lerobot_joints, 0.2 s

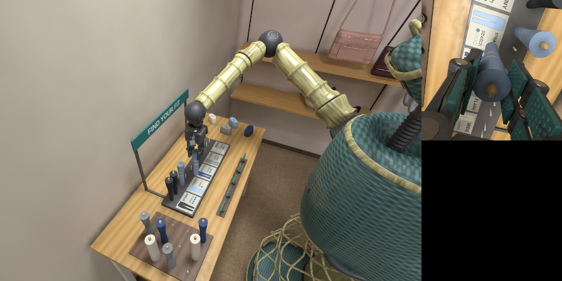R joints 120 33 55 110 -71 -66 -20, 686 -89 234, 0 1 -100, 100 -8 0, 33. Torso joints 720. Camera 413 579 963, 21 -71 -67, -95 -32 4
{"j1.pos": 119.8, "j2.pos": 33.1, "j3.pos": 55.3, "j4.pos": 110.5, "j5.pos": -71.0, "j6.pos": -66.3, "j7.pos": -19.9, "grip.pos": 30, "t1.pos": 719.6}

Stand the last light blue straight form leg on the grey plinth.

{"j1.pos": 117.1, "j2.pos": 31.8, "j3.pos": 54.9, "j4.pos": 105.0, "j5.pos": -71.5, "j6.pos": -66.0, "j7.pos": -23.4, "grip.pos": 13, "t1.pos": 720.3}
